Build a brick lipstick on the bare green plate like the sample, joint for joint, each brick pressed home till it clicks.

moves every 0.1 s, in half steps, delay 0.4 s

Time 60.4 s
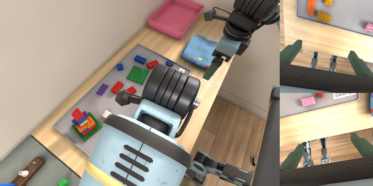C559 R566597335501600500554500584110e625562380 L514604280500600499554501584110e486563210

hold
B501501505
B503503518
B505506535
B507510551
B509512561
B509512566
B509512564
B508511558
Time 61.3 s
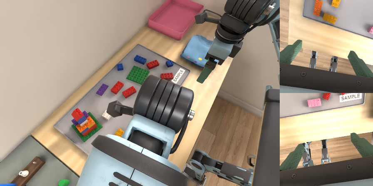C559 R559597332500600500550500587110e616562380 L511604274500600499549501587110e486563203

B507509547
B504506532
B502502514
hold
hold
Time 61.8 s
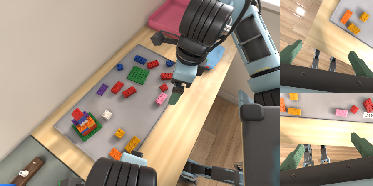C559 R530597312501600500526500596110e576562373 L497604244501600499526500597110e491563171

hold
hold
R474518495500496511500 L498500486
R448538495501494523500 L499500472
R423556493503490538500 L498500464
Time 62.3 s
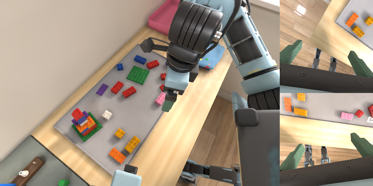C559 R526597309501600500523500597110e567562370 L496604239501600499522501597110e493563164

R409564488505486548500e489526505 L498500464
R405566489507486553500 L499500466
R409560490507486553500 L499500466
R427546491506488545500 L498500464
R449532493505492533500 L497500467
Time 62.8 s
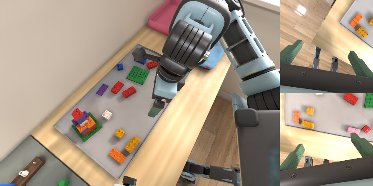C559 R513606307480598501517502599110e565566371 L495604233501600499522500598110e494564159

R474516495503496518500 L499500481
R491506499 L500500494
hold
hold
R499516520495508493467
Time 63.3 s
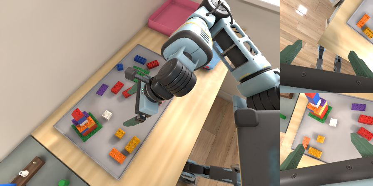C559 R495619304445584502505501600110e561574372 L495604224500600499522500598110e496566150

R500534541488518486500
R499552561483530479500
R498562570480536473500
R500566574481540469500e521524513
R501566575483544468500e515520509
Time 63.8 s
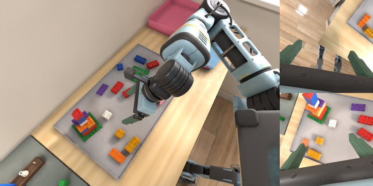C559 R494621307447585502509503600095e562576372 L495604223501600499522501597110e496566149

R501564575485544469500e509516505
R501566575487544469500
R499560572490544470500
R501558565494544470500
R502548551496536476500
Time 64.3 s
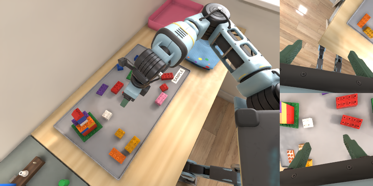C559 R494638326472596501546512588077e567583376 L495604224501600499522501597110e496566149

R500534537499526483500
R501518517501514491500
R500504504
hold
hold
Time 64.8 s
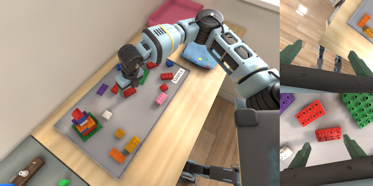C559 R494653343498600500577502564077e565588376 L495604224501600499522501597110e496566149

R500514500
R498526501
R499528503
R500522500
R500512500
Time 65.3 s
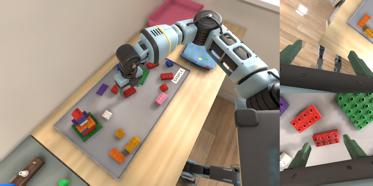C559 R494654345500600500580500561077e564589375 L495604224501600499522501597110e496566150

R500504500
hold
R500500500498500501475
hold
hold
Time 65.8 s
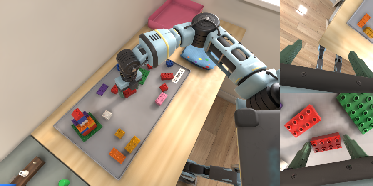C559 R494660345500600500580500561077e563591375 L495604224501600499522501597110e496566150

hold
hold
hold
R504486509500512500500
R508470520500526500500
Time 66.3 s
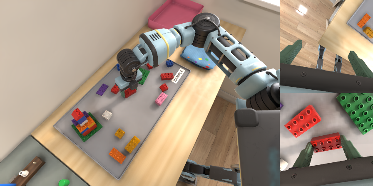C559 R494660345500600500580500561063e564591375 L495604224501600499522501597110e496566150

R516462539500540500500
R523466555502550499500
R524472564500554500500e538486514
R526476567500556500500
R526480569500558500500
R528488568500556500500
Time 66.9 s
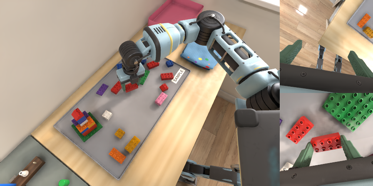C559 R496655349500600500589500546062e567590377 L495604224501600499522501597110e496566149

R527502565500556500500
R522514558500554500500
R514522540502542499500
R508524520502530499500
R503518507500516500500
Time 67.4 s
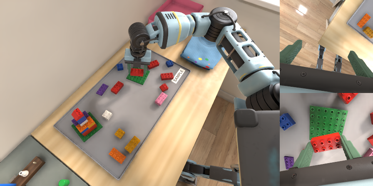C559 R503649369500600500599500489062e578588380 L495604224501600499522501597110e496567150

hold
hold
R499498498500500500500
hold
hold
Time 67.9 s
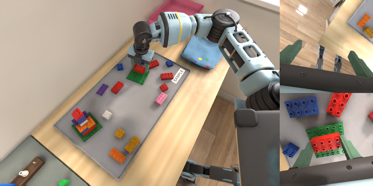C559 R506654376500600500592500461062e583590381 L495604224501600499522501597110e496567150

R500506500
R498510501
R498512501
R500510500
R502510499
R500508500
R500508500
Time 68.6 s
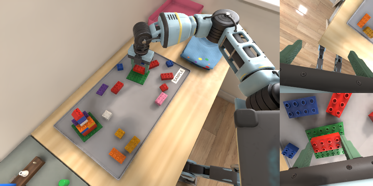C559 R506655376500600500592500460062e582591381 L495604224501600499522501597110e496567150

R500508500
R500512500
R500516500
R500524500
R500528500
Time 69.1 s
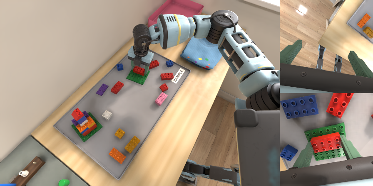C559 R506657376500600500592500461062e582591381 L495604224501600499522501597110e496567150

R500528500
hold
hold
R500512500e500494500
R500502500500500500512
